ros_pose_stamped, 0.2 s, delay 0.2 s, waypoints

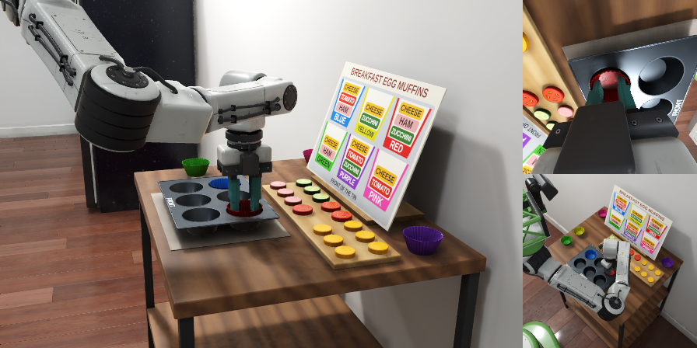R 682 1 41, 0 0 -100, -96 -28 0, 29. Base. Camera 699 -1043 442, 1 95 -31, 100 -1 0
pose: {position: {x: 0.6818, y: 0.0009, z: 0.0409}, orientation: {x: 0.799, y: -0.601, z: 0.000, w: 0.000}}
gripper: {position: 0.0290}
base: {forward: 0.0000, left: 0.0000, turn_left: 0.000}

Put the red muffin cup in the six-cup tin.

pose: {position: {x: 0.6815, y: 0.0012, z: 0.0383}, orientation: {x: 0.801, y: -0.599, z: 0.000, w: 0.002}}
gripper: {position: 0.0190}
base: {forward: -0.0001, left: -0.0004, turn_left: 0.000}
